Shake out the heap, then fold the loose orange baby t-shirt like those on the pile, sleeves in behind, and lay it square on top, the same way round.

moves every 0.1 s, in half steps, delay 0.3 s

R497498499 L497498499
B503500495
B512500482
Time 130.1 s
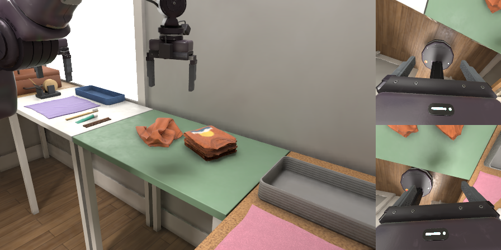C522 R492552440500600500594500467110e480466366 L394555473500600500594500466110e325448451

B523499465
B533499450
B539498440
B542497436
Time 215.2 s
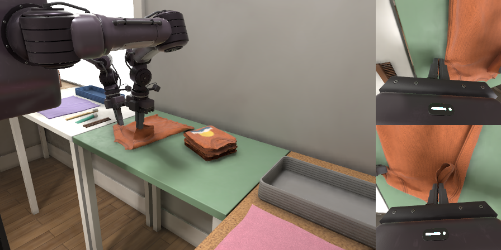C522 R454614509493600505583509444002e488516444 L428623541523596482564471429003e349519535

R494512502e489506510
R497502499e494502506
hold
hold
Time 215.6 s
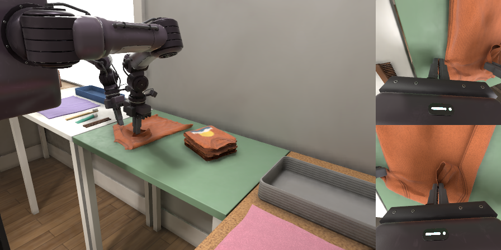C522 R451620512492600506582510444002e485519447 L428623541523595481564470430003e349519535

hold
hold
R501498497
hold
R501498497
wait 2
R495498498
R490500495
R487502494
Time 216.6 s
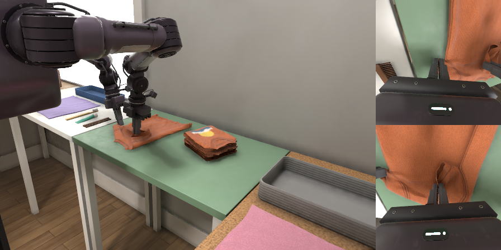C522 R451620512492600506582510444002e485518447 L428623541523595481564470430003e349519535

R488502496500500500522
hold
R496500499
R494498502
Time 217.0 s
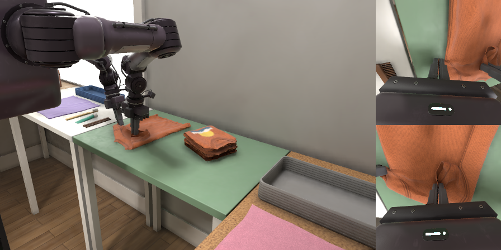C522 R449620511492600506582510444002e484519447 L428622541523595481564470430003e349519535

R492494503
R494492500
R496488499
R499482498
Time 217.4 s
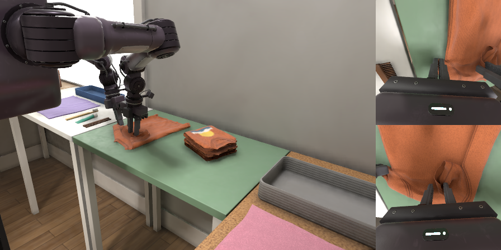C522 R447620512492600506582510444024e483519448 L428623541523595481564470430003e349519535

R501472497502500499506
R503456497
R507444495500500500540
R513442495500500500540e510464492
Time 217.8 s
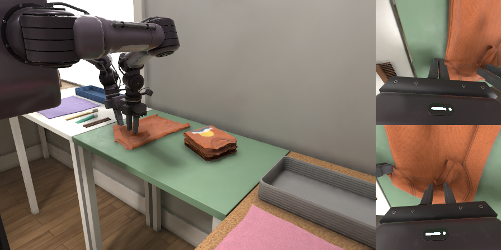C522 R447616513492600506582510444024e484517448 L428623541523595480564470430003e349519535

R520446497501500497540
R529454498502500495528 L501492496503500503500
R541464496504500492500 L502484495506498506500
R557466499507500489500 L506476494509500507500
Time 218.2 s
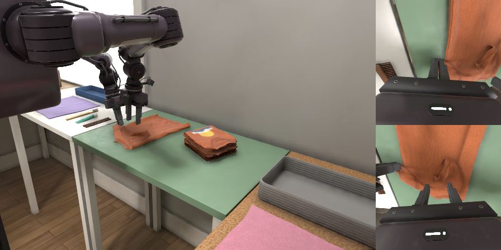C522 R450604513493600507583510444056e487510445 L428622541523595480564470430003e350518534

R569468503507500489500 L507472491510500509500
R582472503507502489500 L511468490510500509500
R593476506506502487500 L514466487508500510500
R602480507506500487500e510482482 L517464483507500508500
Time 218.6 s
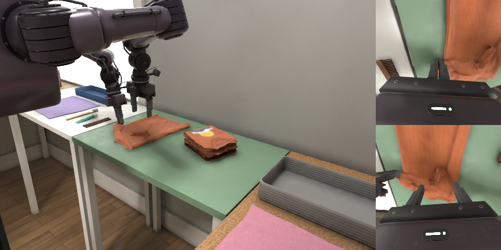C522 R461597513500599511583506445070e490505441 L429618540518597486566478428003e352515535

R607484509507500489500e509486482 L521462480507500508500e539480497
R607486509505500490500 L526464476507500508500
R605490510506500492500 L529466475505500509500
R596494509506500492500 L532472472505500507500
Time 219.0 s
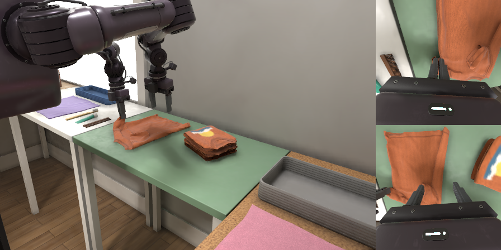C522 R483593516509598516583501444070e494501436 L433611537512599492567486427003e357511534

R580496506504502492500 L538476470504500505500
R547498501 L538486470504500505500
L537494468503500503500
R499498498 L537504468
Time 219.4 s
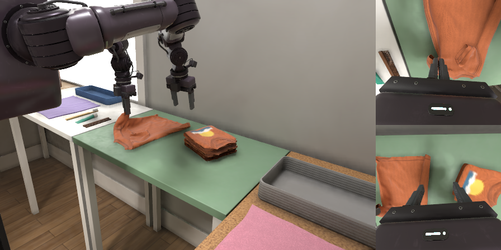C522 R504591518514597519583499444070e496501434 L441605531506600495568492427003e367508532

L537512468e547510483
L534518471e545508482
L531522474
L528524477
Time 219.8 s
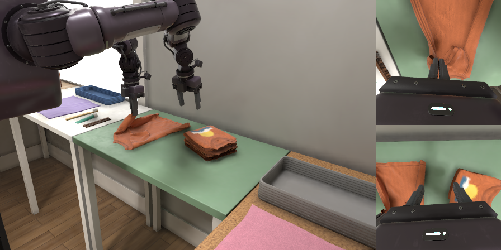C522 R506591518515597519583498444070e496501433 L449605525505600496568494427003e377509529

L522526479
L517528483499500498500
L514528487
L511526490499500498500
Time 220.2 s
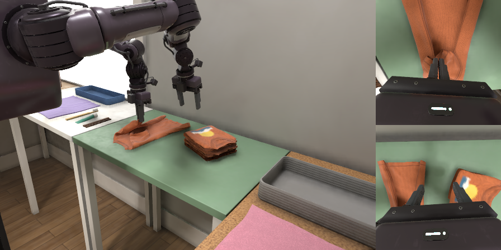C522 R506591518515597519583498444070e496502433 L456611520505600496568494427003e384512526

L509522490
L504514494
hold
hold
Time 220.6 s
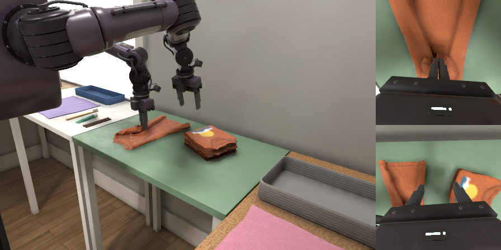C522 R506591518515597519583498444070e496502433 L459617518506600496568493427003e387516524

hold
hold
R497498499
R496498499
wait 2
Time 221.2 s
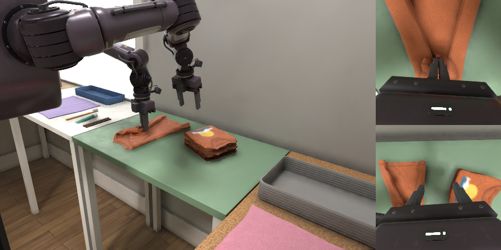C522 R506591518515597519583498444070e496502433 L460618518506600496568493427003e388517524

hold
L499498498500500500523
L499498496
hold
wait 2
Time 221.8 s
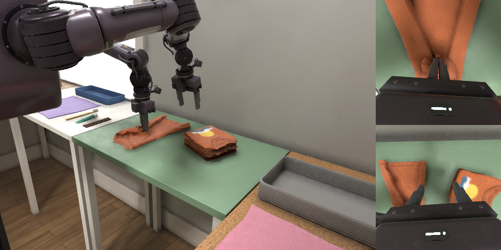C522 R506591518515597519583498444070e496502434 L460618518506600496568493427003e388517524

hold
hold
hold
L499498498
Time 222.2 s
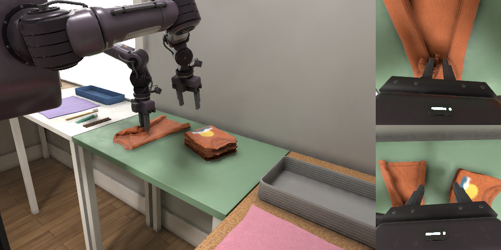C522 R506591518515597519583498444070e496502434 L460618517506600496568493427026e388517524

L503496497
L504496494
L502494493
L501488496
L501478497
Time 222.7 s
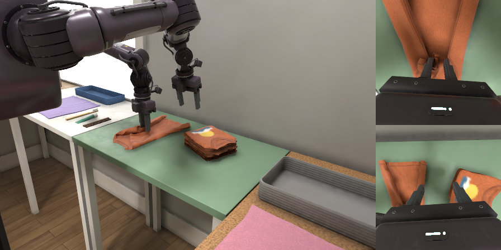C522 R506591518515597519583498444070e496502434 L461617517506600496568493427026e389517524

L499464496501502502504
L495450498503508503500
L491442499506512506520e508458493
L487444498507514508500
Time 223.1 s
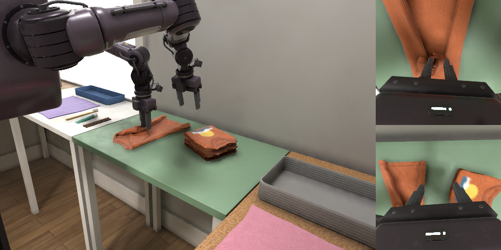C522 R506591518515597519583498444070e496502434 L461613516505600496567493426026e389515523

L486454496505520507500
L485470495501526504500
L485480495501532502500
L483484493500534500500
